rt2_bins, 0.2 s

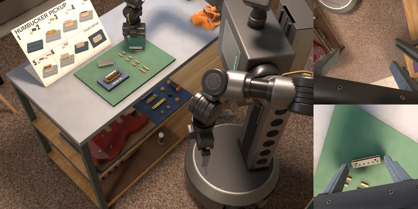R 498 -376 45, 0 0 -100, -98 19 0, 77. L 348 435 294, 0 0 -100, 0 100 0, 110. Camera 546 1049 1301, -6 -63 -78, -99 13 -3

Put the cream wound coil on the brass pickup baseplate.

0 128 128 121 128 128 128 76 128 128 128 128 128 128 0
